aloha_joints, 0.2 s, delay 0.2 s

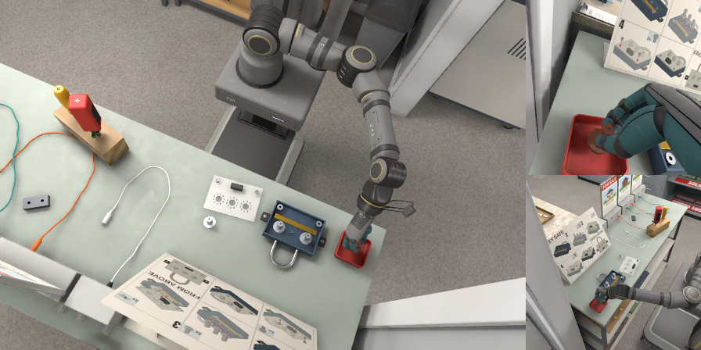R joints -97 90 -94 74 72 56 64, 467 441 57, 18 33 -93, 88 -47 0, 9, tips 13 24 104, 17 47 105, 3 45 105. Torso joints 529. Base. Camera 779 216 990, -39 -7 -92, -39 92 9
[-1.686, 1.566, -1.646, 1.284, 1.249, 0.980, 1.111, 0.12, 0.013, 0.024, 0.104, 0.017, 0.047, 0.105, 0.003, 0.045, 0.105, 0.529, 0.000, 0.000, 0.000]

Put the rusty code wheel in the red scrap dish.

[-1.688, 1.597, -1.613, 1.287, 1.260, 0.941, 1.128, 0.00, 0.012, 0.032, 0.102, 0.017, 0.043, 0.104, 0.003, 0.040, 0.103, 0.529, 0.000, 0.000, 0.000]
